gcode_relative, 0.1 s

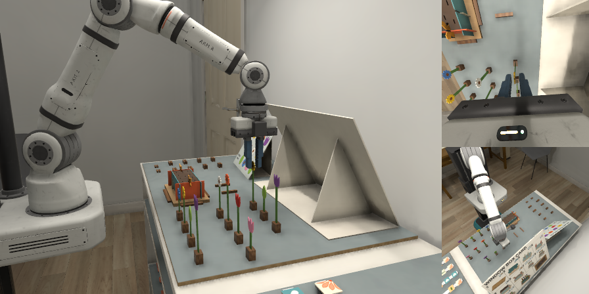R 545 -221 139, 0 0 -100, 100 -8 0, 16. Camera 161 -956 359, 36 91 -21, 93 -37 -1

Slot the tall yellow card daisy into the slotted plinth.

G91 G1 X0.0 Y0.0 Z0.0 A0.0 B0.0 C0.0 S0.3
